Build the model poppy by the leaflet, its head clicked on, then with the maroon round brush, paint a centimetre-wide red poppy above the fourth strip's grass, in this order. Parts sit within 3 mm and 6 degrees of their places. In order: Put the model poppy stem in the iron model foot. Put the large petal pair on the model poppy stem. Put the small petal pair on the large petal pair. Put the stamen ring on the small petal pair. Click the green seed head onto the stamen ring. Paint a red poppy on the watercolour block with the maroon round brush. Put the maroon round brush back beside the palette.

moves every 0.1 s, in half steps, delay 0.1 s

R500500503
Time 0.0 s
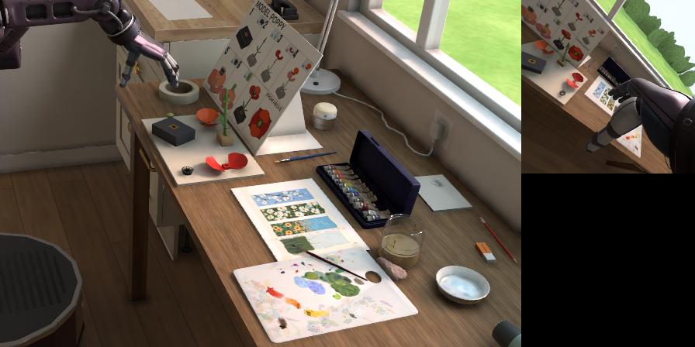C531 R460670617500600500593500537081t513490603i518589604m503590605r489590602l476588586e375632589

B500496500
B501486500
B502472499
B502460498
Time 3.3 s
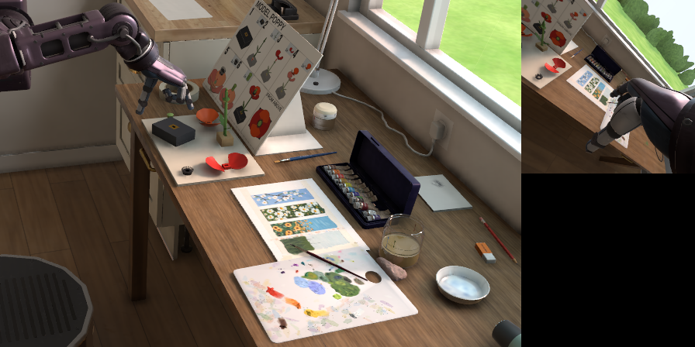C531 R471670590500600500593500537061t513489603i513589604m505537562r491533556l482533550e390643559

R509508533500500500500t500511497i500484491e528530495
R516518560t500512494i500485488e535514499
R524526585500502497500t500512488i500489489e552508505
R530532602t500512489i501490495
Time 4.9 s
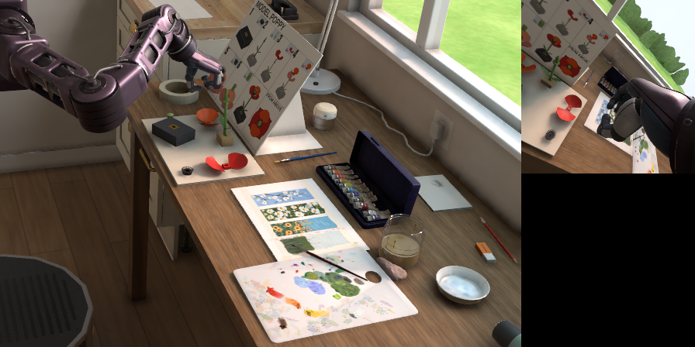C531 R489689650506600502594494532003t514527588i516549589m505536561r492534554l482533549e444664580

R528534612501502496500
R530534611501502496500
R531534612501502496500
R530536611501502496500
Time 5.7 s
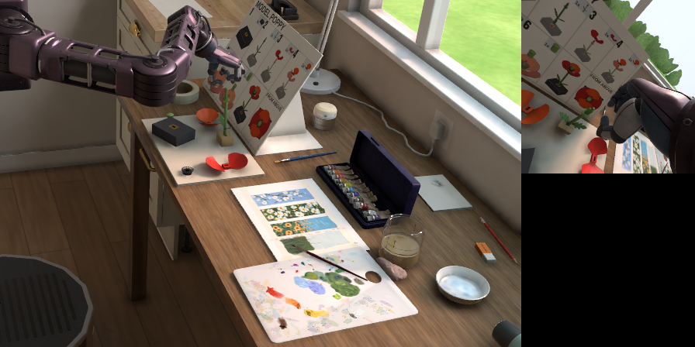C531 R500703691510599502595490530010t514523590i514556592m505536562r492534556l482533550e463668616

R500508508
hold
hold
hold
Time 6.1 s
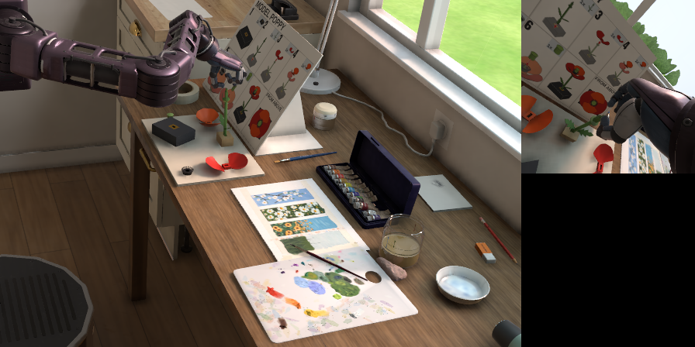C531 R501705694512599503595488529010t514523590i514556592m505536562r492534556l482533550e464670619

hold
hold
R496498501
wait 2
R499498501
Re501482501
Re501456496
hold
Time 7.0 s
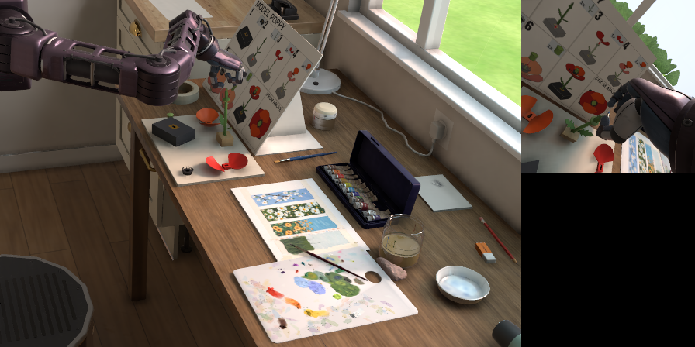C531 R501705695512599503595488529010t514523590i514556592m505536562r492534556l482533550e464669619

hold
hold
R497498503
hold
hold
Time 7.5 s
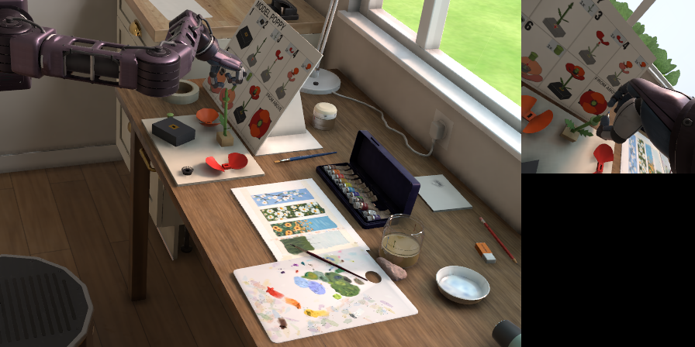C531 R501705695512599503595488529010t514523590i514556592m505536562r492534556l482533550e464664619

hold
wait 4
R497514497e500496494
R497530494501498499500e499496490
R499538493e500494492
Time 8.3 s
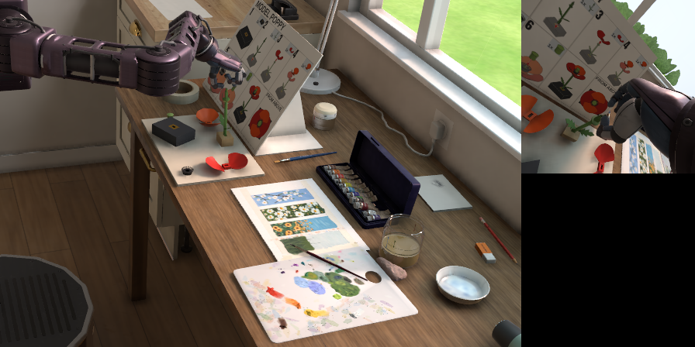C531 R501706695512599503595488529010t514523590i514556592m505536562r492534556l482533550e464664619

R499534499e500494497
R499520501
R497508503
hold
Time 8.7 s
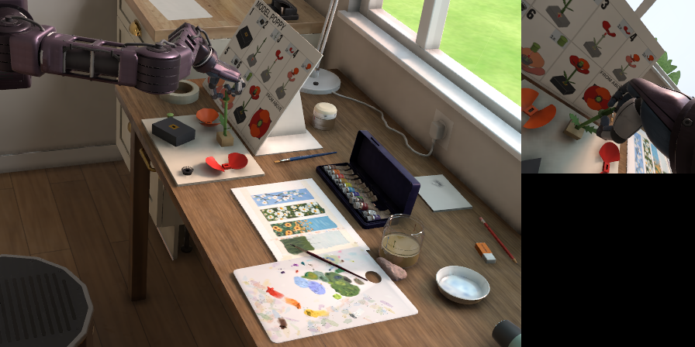C531 R501713694512599503595487530010t514523590i514556592m505536562r492534556l482533550e464663618

Rt501505500i501495500
hold
Rt500504500i500495500
Ri500495500
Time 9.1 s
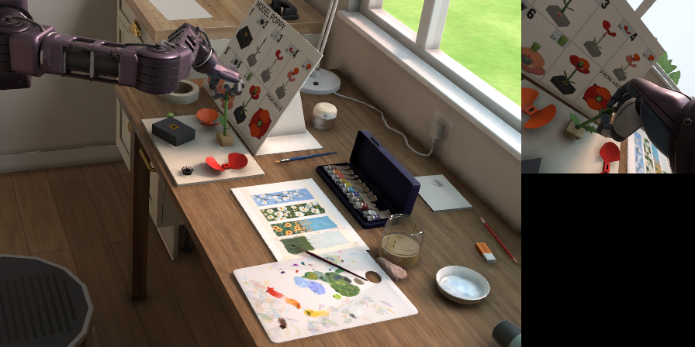C531 R501713694512599503595487530005t515527590i515552592m505536562r492534556l482533550e464663618

Ri501495500
Rt500501500i501495500
Rt500497500i501495499
Rt501500500i500499499
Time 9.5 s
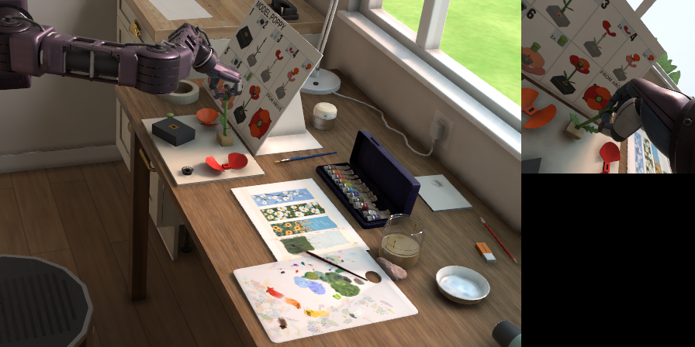C531 R501713694512599503595487530000t514529590i516546592m505536562r492534556l482533550e464663618

Rt500503499i500497498m500500499r500500498l500500499
Rt500505500i500498500m500500501r500499500
Rt500502501i500500501
Rt500501499i500499499m499500500
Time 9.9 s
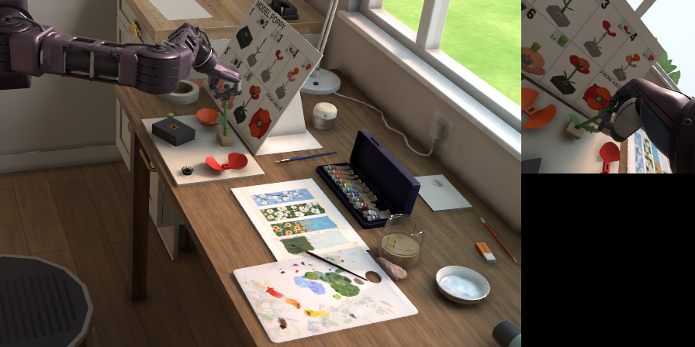C531 R501713694512599503595487530000t514530590i516544591m506536562r492534555l482533549e464663618

R497498500t501503498i501497498m500500497r500500498l500500498
R497490500l501500498
R497478500t501504499i501496499m500500497r500500497
R496470501t500504499m500500497l501500498e499472499
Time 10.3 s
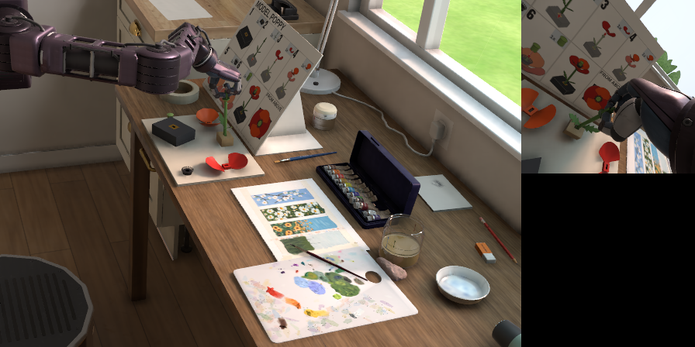C531 R501712694512599503595487530000t515530590i517544591m505536560r492533554l482533548e464663618

R496468501r500500498e499466501
R496464501i500496498m500500497r500500498l500500498e497462500
R496462501l500501499e497470497
R497474500e497480494
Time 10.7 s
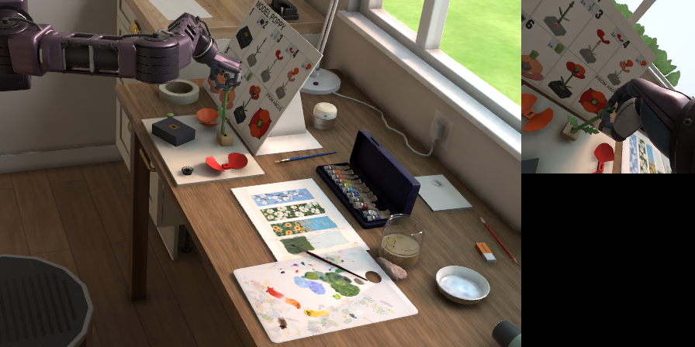C531 R501705694512599504595487530000t514530590i516544592m505536556r492533551l482533546e464657618

hold
Rm500501499r500501499l500501499
R499498501
hold
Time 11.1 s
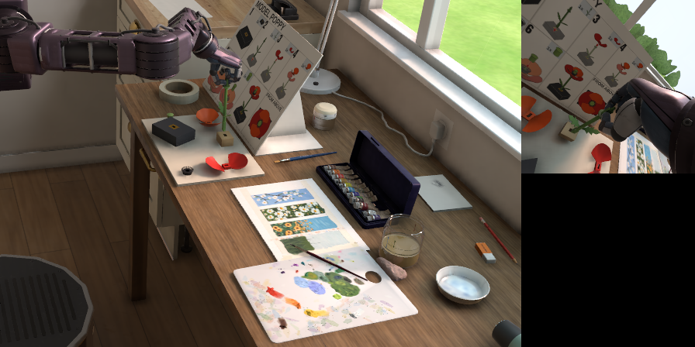C531 R501703694512599504595487530000t514530591i516544592m505537555r492534550l482534545e463655618

R489498503500498500500
R476496504501492501500t501504498r500501499
R456494506500484503500
R439492509500476503500
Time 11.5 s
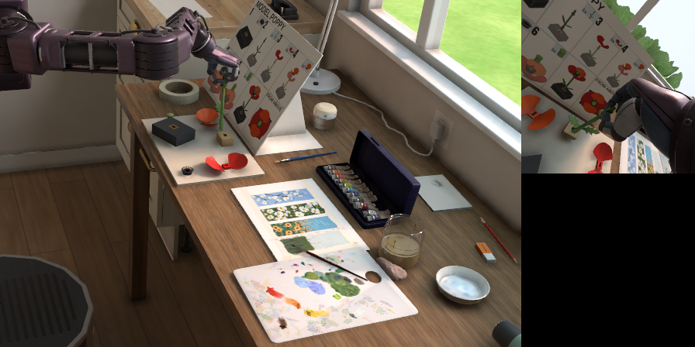C531 R498703694511599504594488533000t514530591i516544592m505537555r492534549l482535545e463655617

R422492512499470501500
R412492513500466503500
R409494513500466503500e495492483
R414498512500466503500e495488489
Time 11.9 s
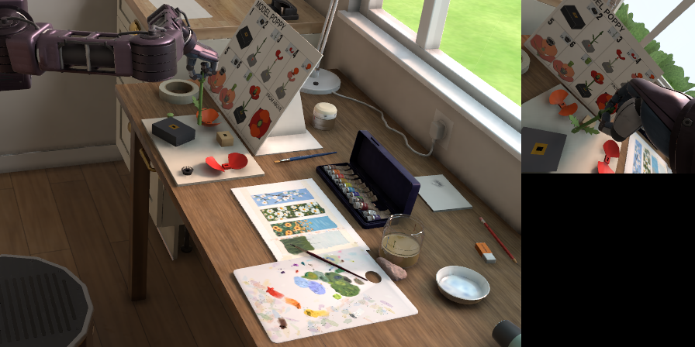C531 R484702696509599506585489551000t515530590i516544592m505537555r492535549l482535544e462654614

R428504512500470503500e497498491
R448510509500474503500e499506490
R469512505500482503500
R486506503
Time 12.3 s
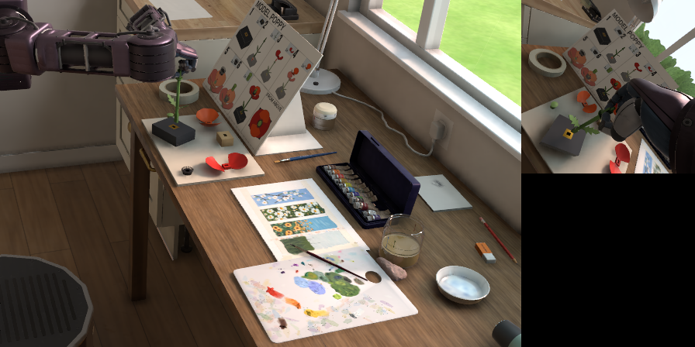C531 R471703698506600508574490566000t515530590i516544592m505537555r492535549l482535544e462654612

hold
hold
hold
R499506501500498500500
R499514501499498499500
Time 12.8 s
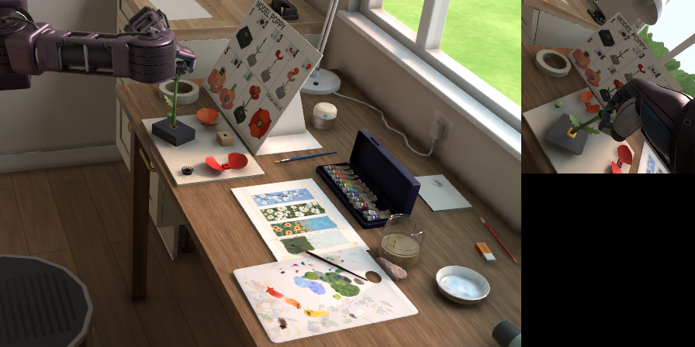C531 R470703698506600508573491568000t515530590i516544592m505537555r492535549l482535544e462654611

R499518501
R499516501
hold
hold
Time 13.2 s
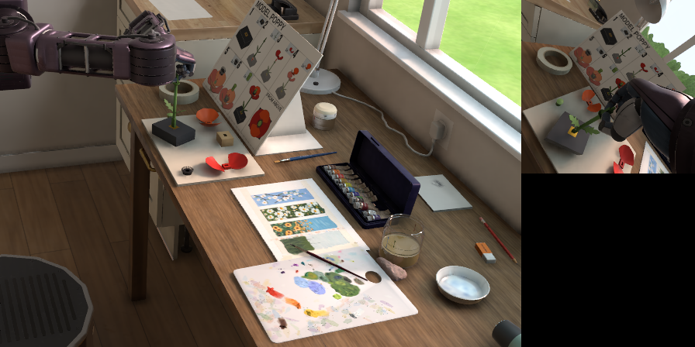C531 R470706698506600507572491569000t515530590i516544592m505537555r492535549l482535544e462656612

R497500500
hold
hold
R499508501
R497516500
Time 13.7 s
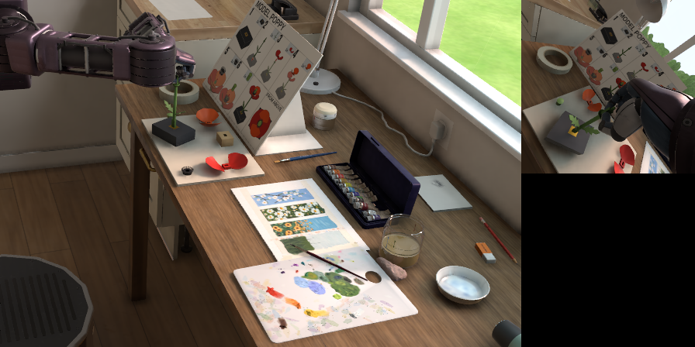C531 R470707698506600507572491569000t515530590i516544592m505537555r492535549l482535544e462656612

R497522500
R497520500501500499500t501502499i501497498
Rt500501500i500499500
Rt500499500i500501500
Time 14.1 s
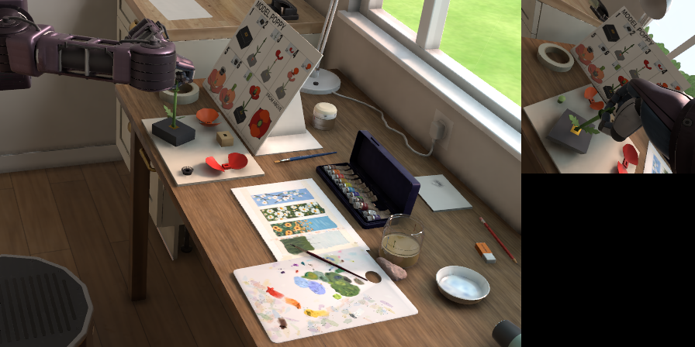C531 R470710697506600507572490569000t515530590i516544592m505537555r492535549l482535544e462659612

Rt500497500i499503500
R497500503t500495500i499505500
Rt499491500i498512499m500499503r500499502l500499502
R499500501t500495500i499510500m500499504r500499504
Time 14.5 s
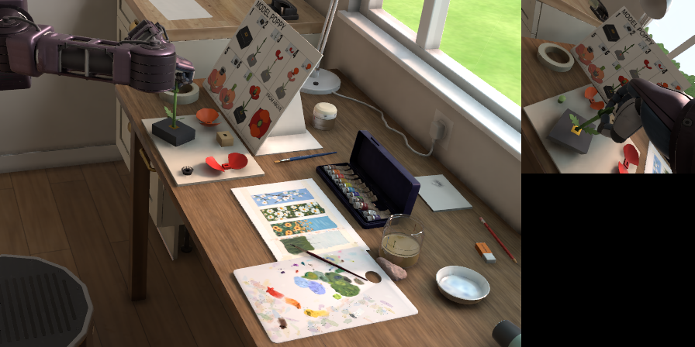C531 R470711697507599508572490568003t515527591i516547592m505537555r492535549l482535544e462659611

Rt500499500i499506500m500500505r500500503
Rm500500504r500500503l500500501
Rm500500503l500500501
Rm500500502l500500501
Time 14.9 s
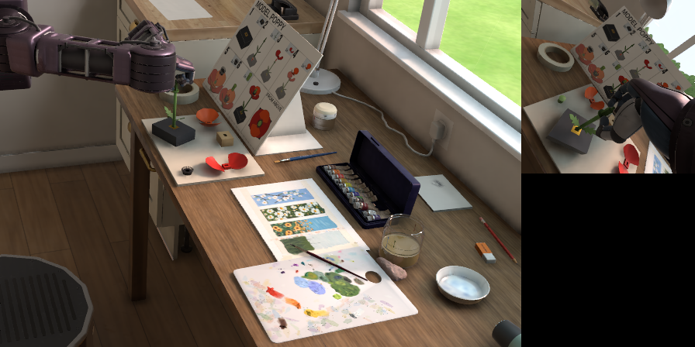C531 R470711697507599508572490568011t514523591i514556592m505536561r492534554l482534547e462659611

Rr500500502l500500501
Rl500500501
Rl501499503
R499488501
R499468501l500500501
R504464493499492499500t500496500i500503500
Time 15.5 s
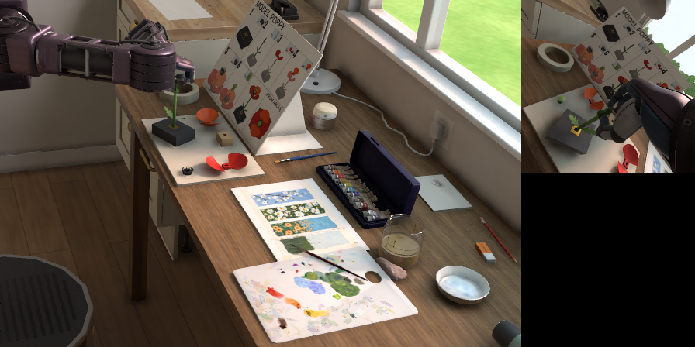C531 R470710697507599508572490568011t514523591i514556592m505537562r492534556l482533550e462659611

R516484482497480497500
R532508469497468497500
R539526462496460496500e479502450
R542534460494456497500
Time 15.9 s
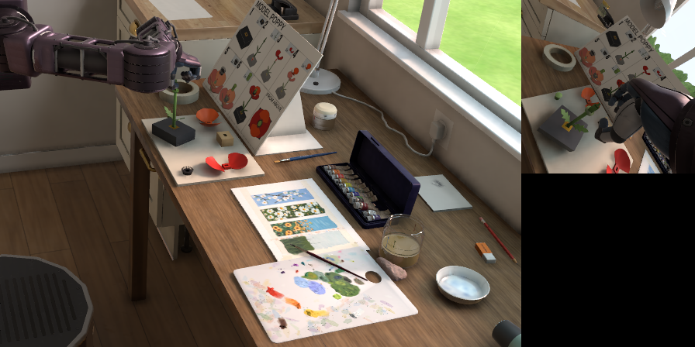C531 R474708693507599507561490578016t514519591i514559592m505537562r492534556l482533550e460657606

R540536461494456497500
R542536460496456496500
R540538458496456496500
R542538457496456496500
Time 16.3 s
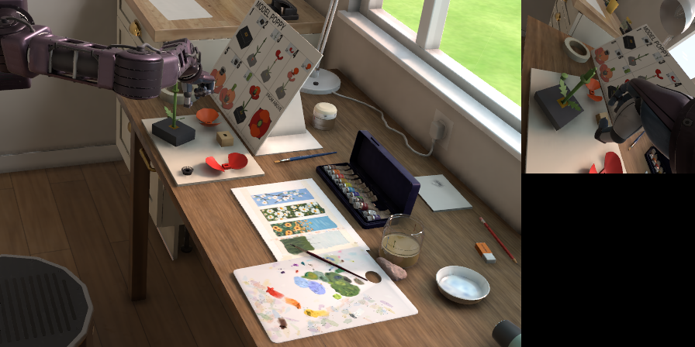C531 R482715685507600506535492593016t514519591i514559592m505537562r492534556l482533550e457657599

R542536460496458496500
R543536461496456496500
R542538460494456494500
R542538460496454496500
